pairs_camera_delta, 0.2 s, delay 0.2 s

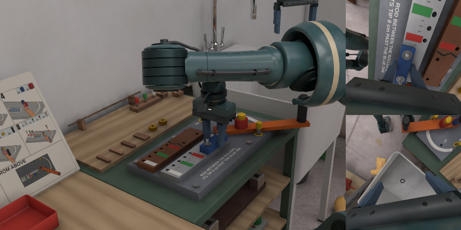R 390 -282 1306, 5 90 42, -97 15 -21, 110. L 115 71 1131, 5 90 43, -79 -23 57, 34. Base. Camera 581, -5 -90 -42

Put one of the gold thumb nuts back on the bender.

R: position x=+0 y=+0 z=+0 | L: position x=+0 y=-7 z=-3 rotation rx=-0.1 ry=+0.0 rz=+0.0 grip=+7 | base forward=+0 left=+0 turn_left=+0.0
